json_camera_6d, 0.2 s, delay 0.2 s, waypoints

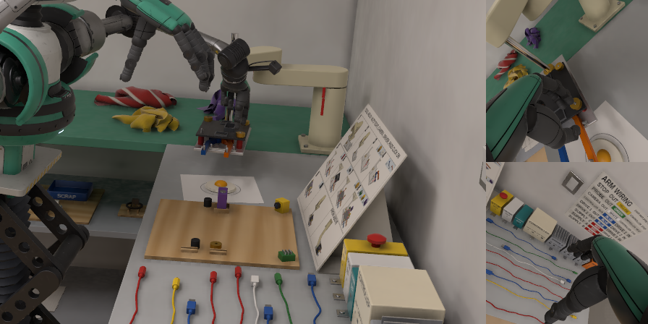R -114 -125 1195, -7 95 31, 100 9 -4, 96, tips 15 -12 123, 21 106 124, 4 106 125, -13 107 122, -28 104 102. L -10 -104 2104, -8 95 31, -12 30 -95, 35, tips 15 -22 124, 24 -71 125, 6 -72 126, -10 -40 66, -21 -39 59. Base. Camera 713, 8 -95 -31
{"right": {"position": [-0.114, -0.125, 1.195], "rotation": [0.067, -0.302, 0.951, 0.995, 0.090, -0.042], "gripper": 0.096, "thumb": [0.015, -0.012, 0.123], "index": [0.021, 0.106, 0.124], "middle": [0.004, 0.106, 0.125], "ring": [-0.013, 0.107, 0.122], "little": [-0.028, 0.104, 0.102]}, "left": {"position": [-0.010, -0.104, 2.104], "rotation": [0.989, 0.112, -0.093, -0.122, 0.296, -0.947], "gripper": 0.035, "thumb": [0.015, -0.022, 0.124], "index": [0.024, -0.071, 0.125], "middle": [0.006, -0.072, 0.126], "ring": [-0.010, -0.040, 0.066], "little": [-0.021, -0.039, 0.059]}, "base": [0.000, 0.000, 0.000]}

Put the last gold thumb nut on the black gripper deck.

{"right": {"position": [-0.114, -0.124, 1.195], "rotation": [0.067, -0.301, 0.951, 0.995, 0.094, -0.040], "gripper": 0.096, "thumb": [0.015, -0.012, 0.123], "index": [0.021, 0.106, 0.124], "middle": [0.004, 0.106, 0.125], "ring": [-0.013, 0.107, 0.122], "little": [-0.028, 0.104, 0.102]}, "left": {"position": [-0.018, -0.066, 2.016], "rotation": [0.943, 0.170, -0.286, -0.324, 0.271, -0.907], "gripper": 0.035, "thumb": [0.015, -0.022, 0.124], "index": [0.024, -0.071, 0.125], "middle": [0.006, -0.072, 0.126], "ring": [-0.010, -0.040, 0.066], "little": [-0.021, -0.039, 0.059]}, "base": [0.000, 0.000, 0.000]}
